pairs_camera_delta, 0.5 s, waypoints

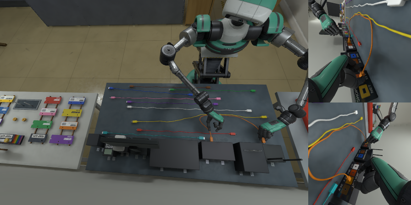R 354 162 821, -5 94 34, 99 8 -8, 14, tips 15 27 124, 15 67 126, 7 44 74, -10 40 66, -21 39 59. L 656 218 824, 0 93 36, 99 4 -11, 4, tips 15 -33 124, 16 -59 126, 6 -45 63, -10 -42 57, -22 -41 51. Base. Camera 939, -8 -41 -91

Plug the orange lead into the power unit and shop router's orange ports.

R: position x=+0 y=+0 z=+0 grip=-1 thumb thumb_x=+0 thumb_y=+1 thumb_z=+0 index index_x=+0 index_y=+0 index_z=+0 middle middle_x=+0 middle_y=+0 middle_z=-1 ring ring_x=+0 ring_y=+0 ring_z=+0 little little_x=+0 little_y=+0 little_z=+0 | L: position x=-12 y=-34 z=-39 rotation rx=-0.1 ry=-0.2 rz=-0.4 grip=-4 thumb thumb_x=+1 thumb_y=-8 thumb_z=-2 index index_x=+1 index_y=+8 index_z=-2 middle middle_x=+0 middle_y=+0 middle_z=+0 ring ring_x=+0 ring_y=+0 ring_z=+0 little little_x=+0 little_y=+0 little_z=+0 | base forward=+0 left=+0 turn_left=+0.0
